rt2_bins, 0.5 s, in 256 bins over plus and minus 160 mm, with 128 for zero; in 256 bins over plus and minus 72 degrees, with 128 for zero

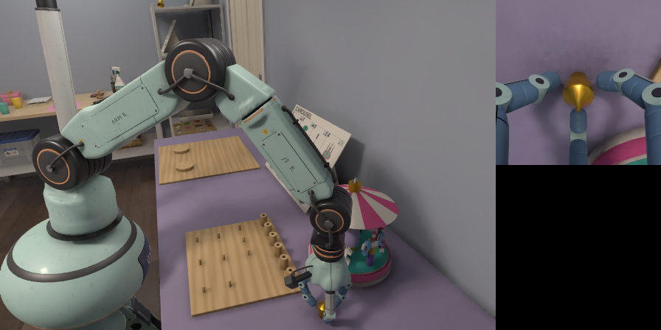R 466 -290 29, 0 0 -100, 33 94 0, 40, tips 0 -28 147, 24 14 146, -25 14 147. Base. Camera 198 -738 616, 22 88 -42, 96 -27 -5

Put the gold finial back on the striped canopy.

0 128 128 128 128 128 128 234 128 135 128 123 126 128 134 124 128 128 128 128
